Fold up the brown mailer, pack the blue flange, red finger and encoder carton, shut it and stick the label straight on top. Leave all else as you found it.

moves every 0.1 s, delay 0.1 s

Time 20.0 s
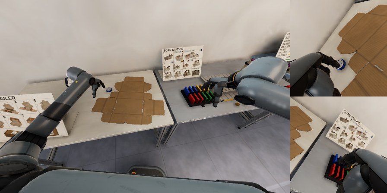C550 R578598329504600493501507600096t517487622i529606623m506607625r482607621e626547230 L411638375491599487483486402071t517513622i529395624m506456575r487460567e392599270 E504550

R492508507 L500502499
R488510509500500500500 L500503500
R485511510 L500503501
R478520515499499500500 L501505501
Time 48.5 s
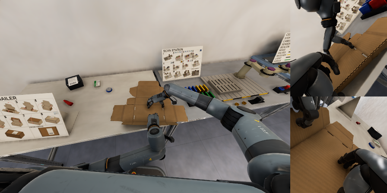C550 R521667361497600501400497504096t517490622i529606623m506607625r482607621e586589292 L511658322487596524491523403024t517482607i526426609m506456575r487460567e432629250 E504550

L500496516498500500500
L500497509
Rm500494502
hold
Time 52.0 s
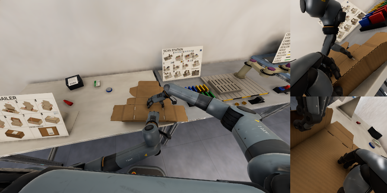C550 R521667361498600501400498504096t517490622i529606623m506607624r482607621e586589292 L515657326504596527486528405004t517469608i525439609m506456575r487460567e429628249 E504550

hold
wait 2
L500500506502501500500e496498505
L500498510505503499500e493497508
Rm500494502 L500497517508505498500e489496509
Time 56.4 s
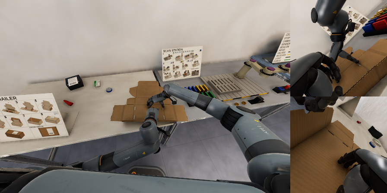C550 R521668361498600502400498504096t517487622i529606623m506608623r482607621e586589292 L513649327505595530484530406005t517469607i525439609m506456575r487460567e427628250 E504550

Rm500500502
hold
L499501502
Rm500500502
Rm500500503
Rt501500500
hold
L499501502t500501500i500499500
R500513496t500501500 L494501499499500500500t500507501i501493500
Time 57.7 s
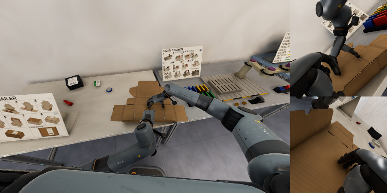C550 R521667361497600502400497504096t517487622i529606623m506608625r482607621e587589291 L505649321504597525485525404024t517482608i527426609m506456575r487460567e423627246 E504550

R499500495 L457501472490499501500e466486474
R498497493498498498500t500499500 L457501473491499502500e465482475
R498495491499499499500m500498500 L458502475492499502500e465479474
R497495482m500499499 L457503482494499501500e465474476
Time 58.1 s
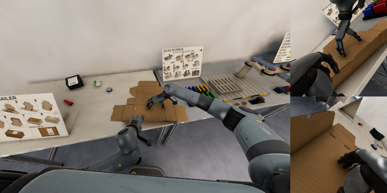C550 R521666358498600499400498501096t517487622i529606623m506608626r482607621e588589290 L487649308502599512485512402028t517484608i527423609m506456575r487460567e408621234 E504550

R496497468 L456504492497500501500
R494499460m500500499 L456505499
R493501458e522496484 L457506501
R494506468 L467509503
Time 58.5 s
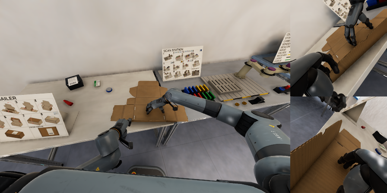C550 R518665344499600500400499502096t517487622i529606623m506607625r482607621e596588285 L468651305501600507485508401028t517484608i527423609m506456575r487460567e393609224 E504550

R497512482 L481514506
R499513493 L491520510
R500511498 L498523511
R501511498499499499500m500501500 L500520510
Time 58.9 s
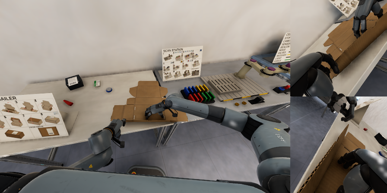C550 R517668338497600501400497502096t517487622i529606623m506606624r482607621e600588282 L460658308501600507485508401028t517484608i527423609m506456575r487460567e387602222 E504550

R501510498t500501500 L500515508
Rm500502501 L499509505
hold
Rt500502501
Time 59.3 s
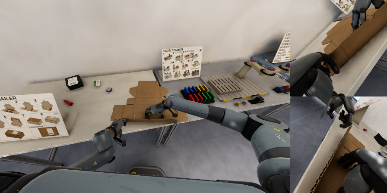C550 R517668338497600501400497502096t517486621i529606623m506606624r482607621e600589281 L460663311501600508485508401028t517484608i527423609m506456575r487460567e390605223 E504550

hold
Rt500502501
Rm500502501 L500501501499500500500
Rt500502501m500503502 L500501502
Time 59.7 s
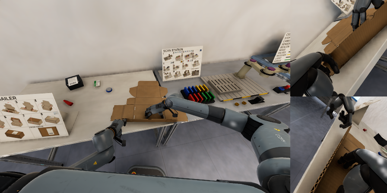C550 R517668338497600501400497502096t517486622i529606623m506606624r482607621e600589281 L460663311501600508485508401028t517484608i527423609m506456575r487460567e390605223 E504550

R501511498 L500500504
R501512498498499499500 L499499507i500500501
R501514498 L499498512
R500515498498499498500t500502501m500504500 L499498517e498502514
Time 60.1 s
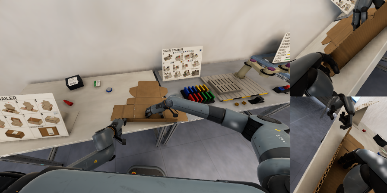C550 R517668338495600501400495502096t517487622i529606623m506606626r482607621e600589281 L460663314501600507485507401028t517484608i527423610m506456575r487460567e390606226 E504550

L499498523e499503519
R501516498t500503501 L500497527e502505522
Rm500505499 L503498529i500500499
L506498528
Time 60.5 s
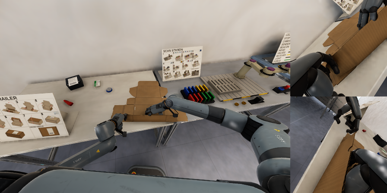C550 R517668339495600502400495502096t517486622i529606623m506606625r482607621e600589282 L460662322501600507485507401027t517484608i527425610m506456575r487460567e390607233 E504550

Rt499504501 L512497526500500502500
Rt500506502 L518496520500500505500i500497500
Rt500507502 L524495511499500508500
Rm500501501 L527494506499499510500i500497500
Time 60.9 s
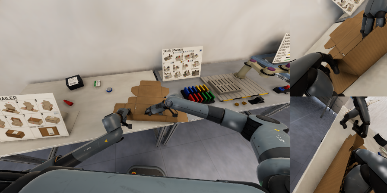C550 R517668338496600501400496502096t517484621i529606623m506609624r482607621e600589282 L466660331496600508485507401027t517484608i527424609m506456575r487460567e395612242 E504550

Rt500508502m500500501 L528495503500500508500
Rt500509503m500499502 L525497503
Rm500498502 L518500502500500501500
Rt500509503 L511501502i500500501
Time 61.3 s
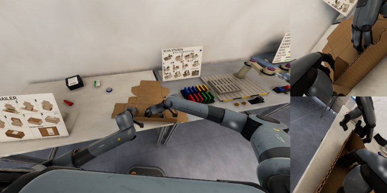C550 R517668338496600501400496502096t517485621i529606623m506610624r482607621e599589282 L476658332487599508485506401029t517484608i527422609m506456575r487460567e404619251 E504550

Rt500510503m500497502 L505501502
Rm500496502
Rt500511503
Rm500495502 Li500501500
Rt500512503m500494502 Lt500496500i499503500
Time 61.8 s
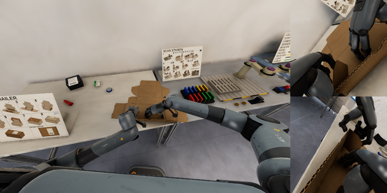C550 R517668338496600501400496502096t517485621i529606623m506610624r482607621e600589282 L478658332487599508485506401029t517484608i527422610m506456575r487460567e407620252 E504550

L502502502t500491500i499509499
Rt501513504m500493502 L504502502t500489500i499511499e501500505
Rt501514504m500492502 L506501503499500500500t500495500i499505499
Rt501515504 L507501503t501496498i500504497m500500498r500500498
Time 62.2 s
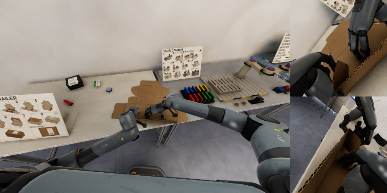C550 R517668338496600501400496502096t517485621i529606623m506610624r482607621e600589282 L479658332487599508485506401019t517478608i526429609m506456575r487460567e407620253 E504550

Rm500492502 L507501502499500500500t502490496i499509495m500500497r500500497
Rt501515504m500491502 L507501502498500501500t502486495i499513494m500500497r500500497
Rt501516504 L506501501i499510496m500500497r500500497
Rm500490502 L505501501t501490497i499507499m500500497r500500497
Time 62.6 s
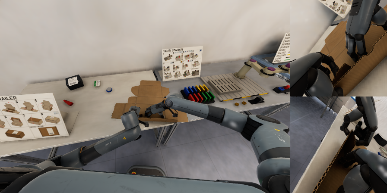C550 R517668338496600501400496502096t517486621i529606623m506610624r482607621e600589282 L482658332487599506486504401006t518470605i525439605m506456572r487460564e410621255 E504550

Rm500489502 L505501500499500500500t501492498i500504502m500500497r500500497
L505501500t501490496i499506500m500500497r500500497
Rm500488502 L505502499498501500500t502489495i499508497m500500497
Rm500488503 L505503498t502489494i499509495m500500497r500499497
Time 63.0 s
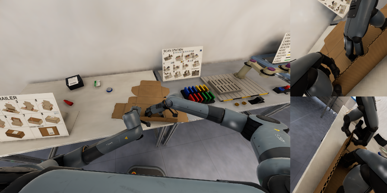C550 R517668338496600501400496502096t517485621i529606623m506609624r482607621e600589282 L483658331486599505486503401000t517465606i525442606m506456568r487460560e412621256 E504550

L506503497t503486493i499513495m500500497
Rm500488503 L506502497t502487494i499511496m500500497
Rt500516504m500487503 L506502498t502488495i499510497r500499499
L507503498t502490495i499508497m500499498
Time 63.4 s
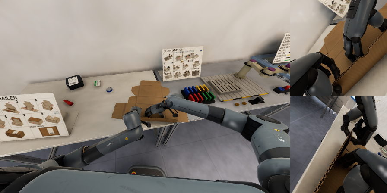C550 R517668338496600501400496502096t517485621i529606623m506609624r482607621e600589282 L484657330487599505486503401000t516466607i525442607m506456564r487459557e412621255 E504550

Lt502492496i500506498r500498499
Rm500487503 Lt502494496i500505498
Rm500487503 Lt502495497i500503499
R502515497498499499500 Lt502496498
